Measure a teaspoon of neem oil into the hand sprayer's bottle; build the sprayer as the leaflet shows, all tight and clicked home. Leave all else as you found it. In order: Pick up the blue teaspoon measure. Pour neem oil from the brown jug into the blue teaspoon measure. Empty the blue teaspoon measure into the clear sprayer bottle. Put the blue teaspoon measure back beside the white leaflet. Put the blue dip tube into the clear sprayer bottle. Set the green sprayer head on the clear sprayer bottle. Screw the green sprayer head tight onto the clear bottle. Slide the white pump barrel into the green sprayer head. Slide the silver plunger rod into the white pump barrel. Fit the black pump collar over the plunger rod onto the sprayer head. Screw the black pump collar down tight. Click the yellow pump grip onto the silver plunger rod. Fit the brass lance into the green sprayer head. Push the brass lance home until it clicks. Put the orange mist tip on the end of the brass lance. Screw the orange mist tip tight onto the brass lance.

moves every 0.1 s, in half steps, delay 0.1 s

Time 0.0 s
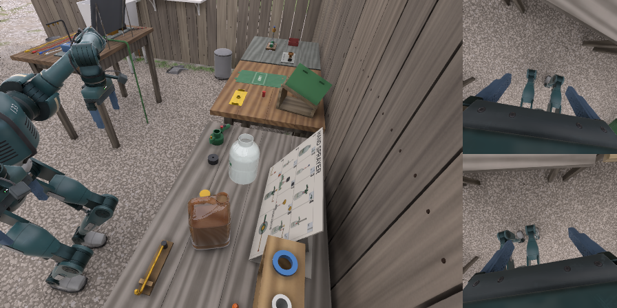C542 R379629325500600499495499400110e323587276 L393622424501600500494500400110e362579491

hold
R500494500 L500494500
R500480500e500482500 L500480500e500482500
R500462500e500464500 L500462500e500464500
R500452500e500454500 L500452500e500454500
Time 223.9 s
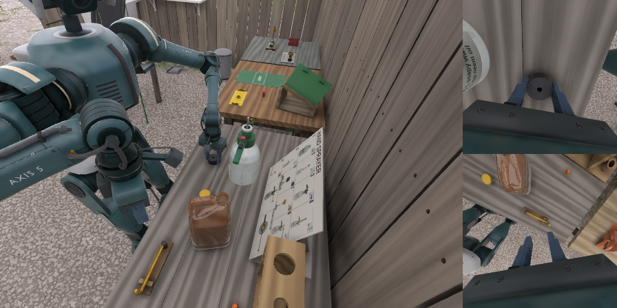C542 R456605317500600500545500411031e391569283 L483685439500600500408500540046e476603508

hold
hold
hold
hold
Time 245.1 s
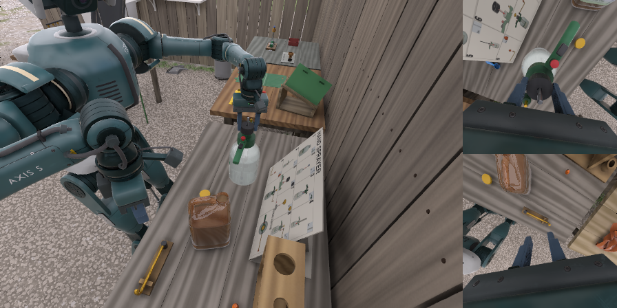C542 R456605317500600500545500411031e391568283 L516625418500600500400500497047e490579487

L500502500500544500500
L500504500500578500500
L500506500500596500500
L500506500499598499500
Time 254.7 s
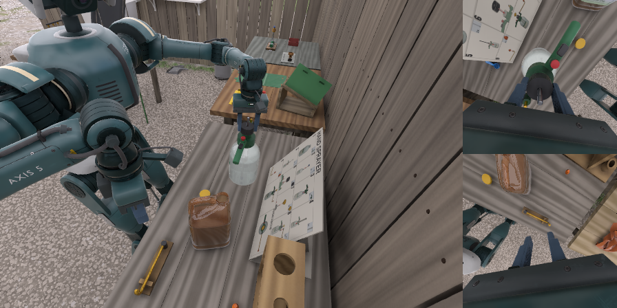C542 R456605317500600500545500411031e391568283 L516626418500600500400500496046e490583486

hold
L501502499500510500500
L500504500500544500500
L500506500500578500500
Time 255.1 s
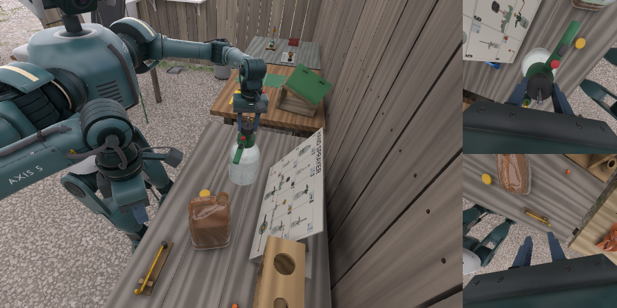C542 R456605317500600500545500411031e391568283 L516626418500600500400500499046e490583486

L500506500500596500500
L500506500499600499500
L501506501499602499500
L503506500499600499500
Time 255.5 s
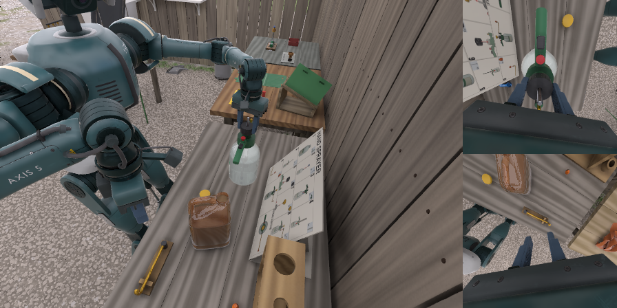C542 R456605317500600500545500411031e391568283 L516626418499600500418499557046e490583486

L503504500499600499500
L503504500496600499500
L503504500496600499500
L503506500496602499500
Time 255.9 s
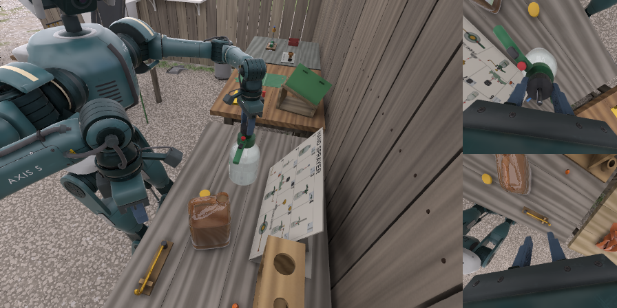C542 R456605317500600500545500411031e391568283 L516626418499600501475499597046e490582486

L503504500496602499500
L503504500496600499500
L504504498494600500500
L503506497496600502500
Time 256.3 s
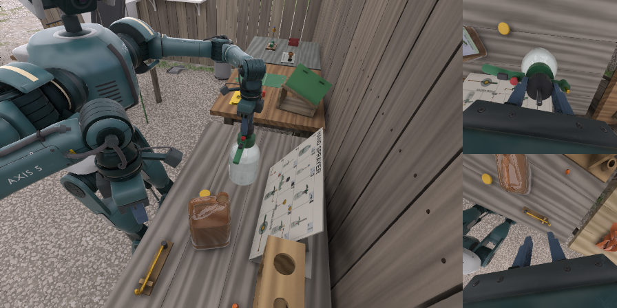C542 R456605317500600500545500411031e391568283 L516626419500600502545499589046e490581487

L503506497496602502500
L501506499496600502500
L501504499496600502500
L501504499496600502500
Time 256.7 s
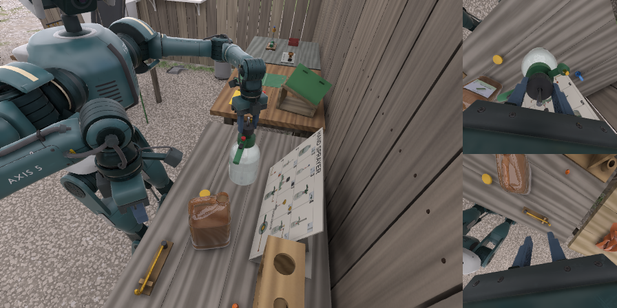C542 R456605317500600500545500411031e391568283 L516626419501600501592499538046e490580487

L503506497497600503500
L503506497497600503500
L500504497499602501500
L500504497499602501500
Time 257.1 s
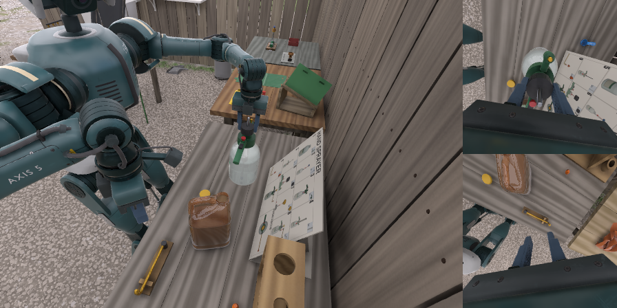C542 R456605317500600500545500411031e391568283 L517626419501600501595500469046e490580487

L501506499499602501500
L500506497499600501500
L500506497499600501500
L500506497499600501500
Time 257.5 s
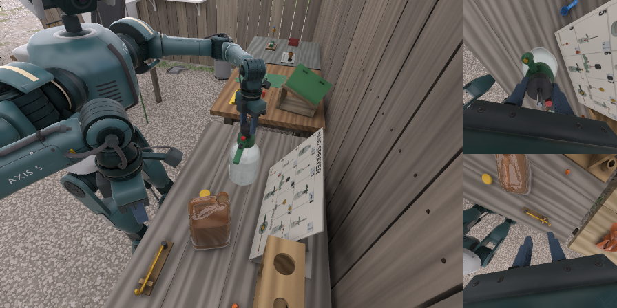C542 R456605317500600500545500411031e391568283 L517626419501600500550500414046e490579488

L500506497499600501500
L500506497499600501500
L500504497499600501500
L500506497499602501500
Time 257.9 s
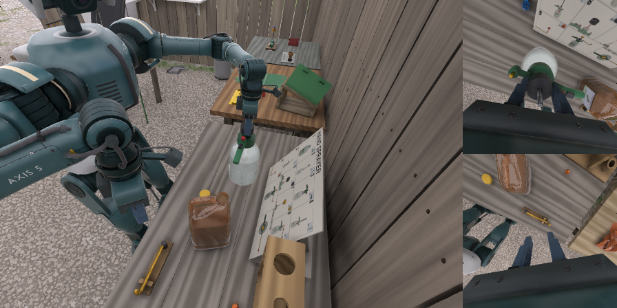C542 R456605317500600500545500411031e391568283 L517626418500600500482500402046e490579487

L499506499499602501500
L499504499499596501500
L500504500499564501500
L500504500499526501500
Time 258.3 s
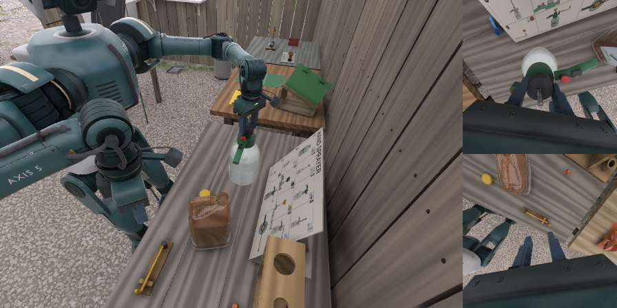C542 R456605317500600500545500411031e391568283 L517626418500600500422500437046e490578487

L500504500499506501500
hold
hold
L500500500500500500500
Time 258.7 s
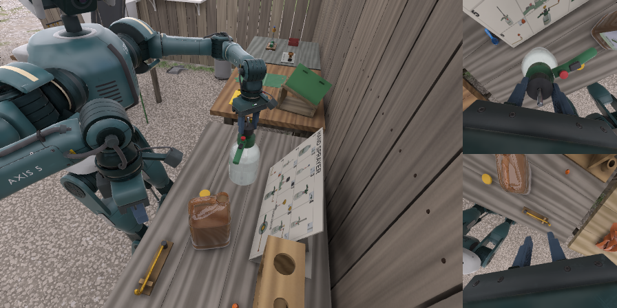C542 R456605317500600500545500411031e391568283 L517626418500600500416500446046e490578487

L500502500
L500502500499500501511
hold
hold
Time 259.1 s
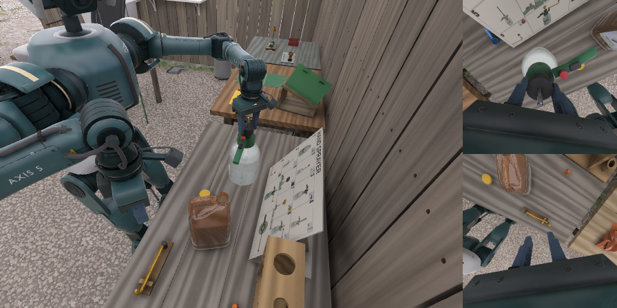C542 R456605317500600500545500411031e391568283 L516626418500600500416500446046e490578487

hold
L500500500500494500500
L500500500500456500500
L500500500500414500500
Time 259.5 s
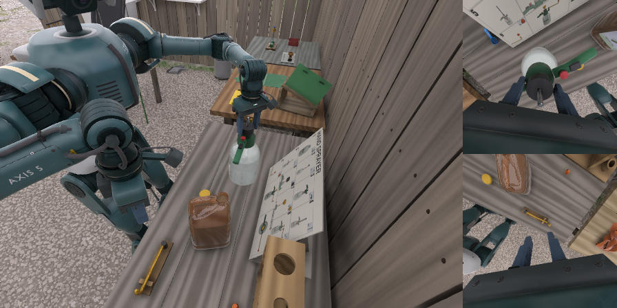C542 R456605317500600500545500411031e391568283 L516626418500600500416500445057e490578487

L500500500500392500500
L500500500501388501500
L500500500501388501500
L500500500501390501500
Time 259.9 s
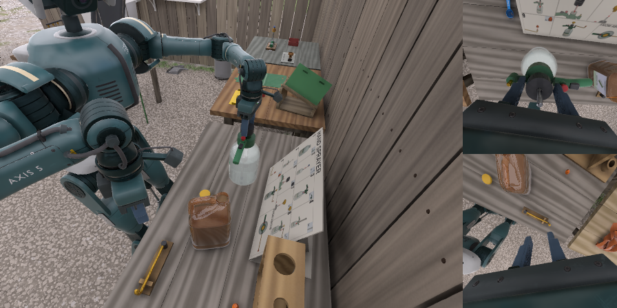C542 R456605317500600500545500411031e391568283 L517626418500600500470500404057e490579487

L500500500500390500500
L500500500500390500500
L500502500501388501500
L500500500501388501500
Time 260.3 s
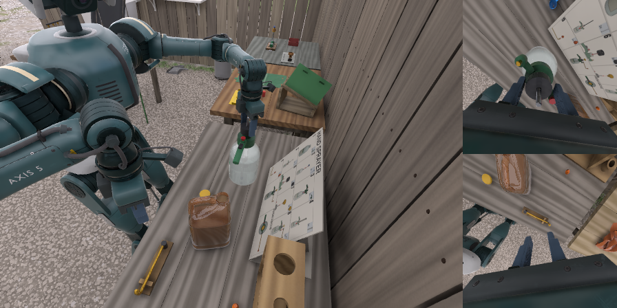C542 R456605317500600500545500411031e391568283 L517626418500600500548500412057e490580487

L500500500501388501500
L500500500500388500500
L500500500500390500500
L500500500501390501500
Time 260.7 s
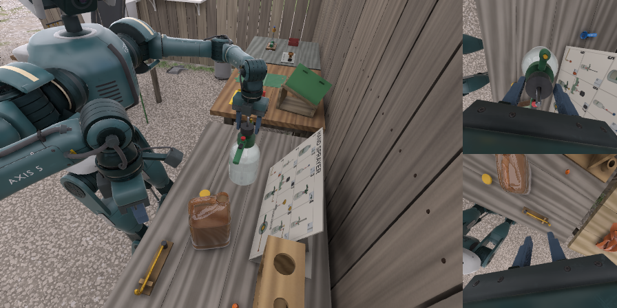C542 R456605317500600500545500411031e391568283 L517626418500600500597500474057e490581487

L500500500501388501500
L500500500501390501500
L499500499500388500500
L500500500500388500500
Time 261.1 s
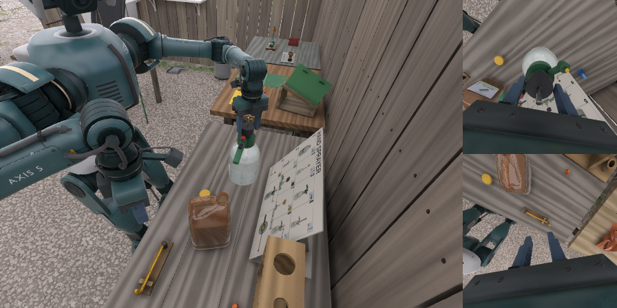C542 R456605317500600500545500411031e391568283 L517626418499600500586501551057e490582487

L500500500501390501500
L500500500501390501500
L500500500501388501500
L500500500501390501500
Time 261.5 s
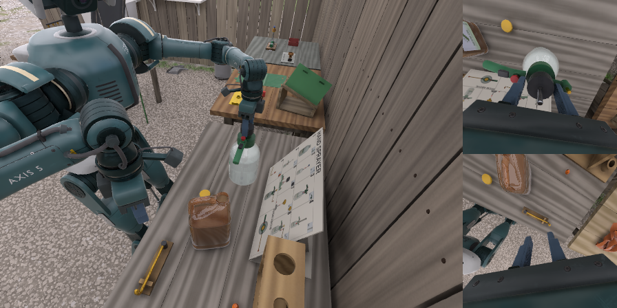C542 R456605317500600500545500411031e391568283 L517626418500600499523501597057e490583487

L500500500501390501500
L500502500501390501500
L500500500501388501500
L500500500501396501500
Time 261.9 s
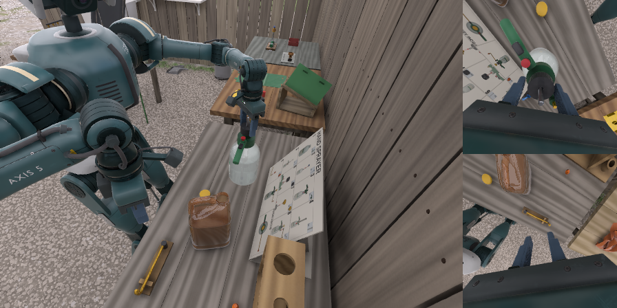C542 R456605317500600500545500411031e391568283 L517626418500600500446500584057e490584486

L500500500500432500500
L500500500500474500500
hold
hold
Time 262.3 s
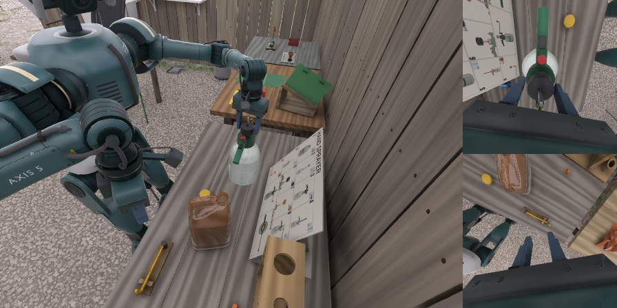C542 R456605317500600500545500411031e391568283 L517626418500600499412500548057e489585486

hold
L500500500500500500460
L500500500500500500460
L500500500500500500460
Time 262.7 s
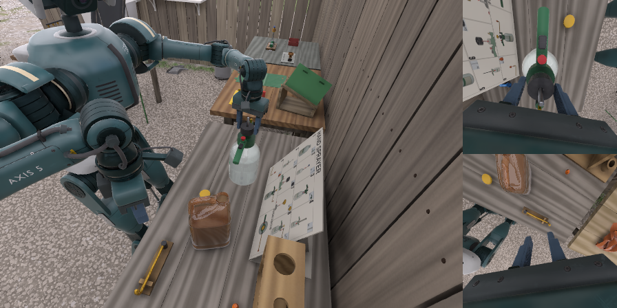C542 R456605317500600500545500411031e391568283 L517626418500600499412500548051e490585486

L501500499500500500490
L501500499500500500490
L501500499500500500490
hold
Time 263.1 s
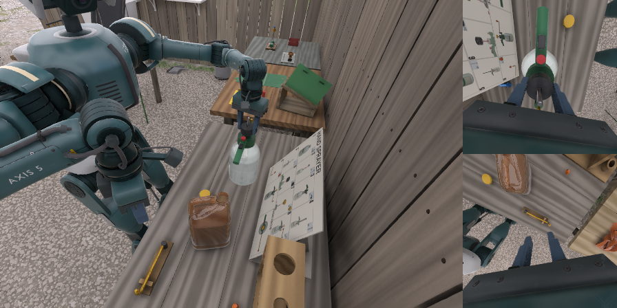C542 R456605317500600500545500411031e391568283 L516626418500600500412500548047e489585486

hold
hold
hold
hold
